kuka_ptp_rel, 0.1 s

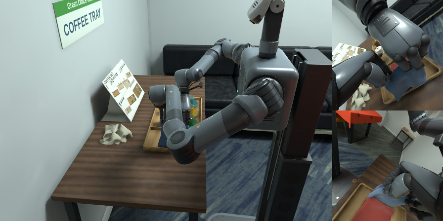R joints 35 80 -52 143 92 -51 -29, 352 -102 177, -5 0 -100, -4 100 0, 0, tips 15 35 124, 24 51 125, 6 50 125, -13 48 121. L joints 54 34 -62 112 73 -62 -9, 445 -100 178, -6 0 -100, -3 100 1, 0, tips 17 -36 123, 24 -52 125, 6 -54 124, -13 -47 121. Torso joints 727. Base. Camera 260 1018 868, 15 -86 -49, -99 -16 -2

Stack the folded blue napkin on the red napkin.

R: PTP_REL {A1 -0.55, A2 0.96, A3 0.33, A4 -0.15, A5 1.00, A6 0.36, A7 -1.38}
L: PTP_REL {A1 0.29, A2 -0.86, A3 -0.46, A4 -0.73, A5 -0.75, A6 0.22, A7 0.23}
L: GRIP(0.0)
